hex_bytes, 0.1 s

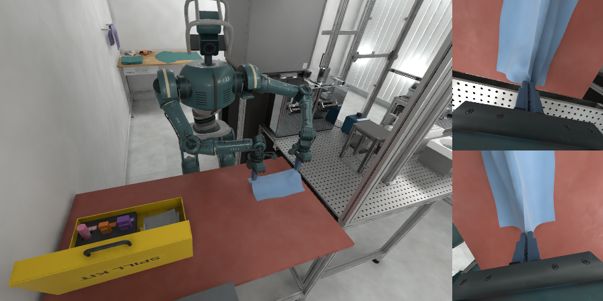R 170 754 778, 1 100 -1, 32 -1 -95, 2. L 411 748 860, 0 100 -1, -32 1 95, 2. Base. Camera 843, 2 60 80, 100 -4 0

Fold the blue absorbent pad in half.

7E780274E800800800FF282780C7478048027F3F75800800800
